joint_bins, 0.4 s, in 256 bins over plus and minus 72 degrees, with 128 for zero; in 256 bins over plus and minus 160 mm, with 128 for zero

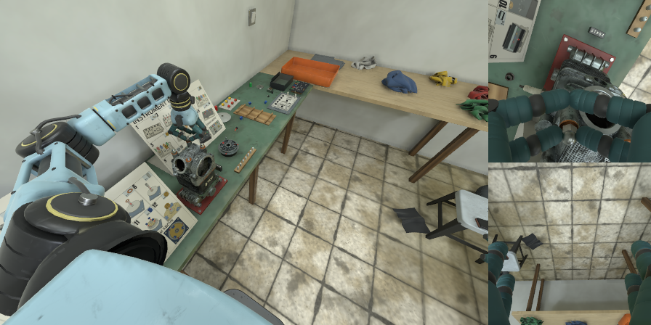R joints -13 91 31 128 90 -87 -51, 419 -340 1137, 34 0 -94, 0 100 0, 112, tips 19 -66 131, 19 66 131, -19 66 131, -19 -66 131. L joints 40 74 -33 91 78 -99 123, 448 472 1022, -1 0 -100, 39 -92 -1, 0, tips 19 6 109, 19 -7 109, -19 -13 109, -19 13 109. Torso joints 768. Base. Head 31 49. Camera 119 41 1466, 56 34 -75, 52 -85 0

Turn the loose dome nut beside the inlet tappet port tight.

128 128 128 128 128 128 128 255 128 128 128 128 128 128 128 128 128 128 128 128 129 128 127 129 128 128 105 0 128 130 129 128 124 131 128 124 131 128 132 131 128 128 128 128 128 128
